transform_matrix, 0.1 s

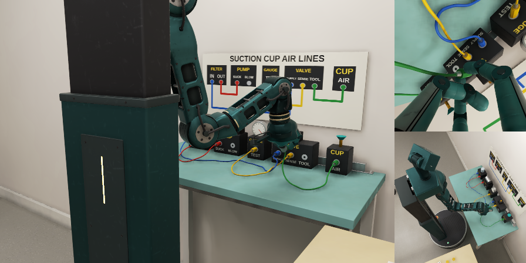R 451 -190 85, 74 7 -67, 65 21 73, 23, tips 0 30 105, 13 7 150, -13 8 150. Base. Camera -672 -518 376, 84 50 -20, 51 -86 0
matrix: -0.193 0.648 0.737 0.451 0.976 0.207 0.073 -0.190 -0.105 0.733 -0.672 0.085; gripper: 0.023; thumb: 0.000 0.030 0.105; index: 0.013 0.007 0.150; middle: -0.013 0.008 0.150
base: 0.000 0.000 0.000

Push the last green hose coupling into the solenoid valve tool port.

matrix: -0.036 0.676 0.736 0.465 0.996 0.080 -0.025 -0.209 -0.076 0.732 -0.677 0.084; gripper: 0.008; index: -0.004 -0.002 0.139; middle: 0.004 -0.002 0.140
